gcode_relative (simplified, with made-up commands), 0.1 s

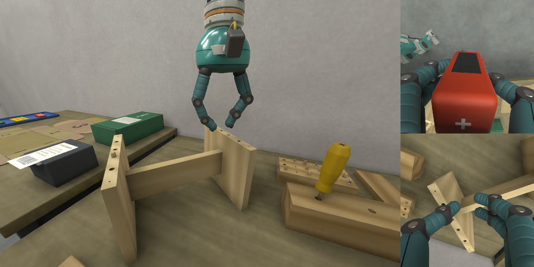R 467 -39 987, 0 -2 -100, -10 99 -2, 18, tips 0 -18 145, 12 17 147, -12 17 146. L 167 527 1134, -2 0 -100, 54 84 -1, 35, tips 0 25 144, 12 -27 146, -12 -27 146. Base. Head 0 22. Camera 201 0 1068, 93 0 -38, 0 -100 0

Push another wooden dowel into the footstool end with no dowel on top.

T1 G91 G1 X5.4 Y-23.5 Z-0.5 A0.1 B-0.1 C-1.8 S18.6
T2 G91 G1 X0.0 Y0.0 Z0.0 A0.0 B0.0 C0.0 S19.9
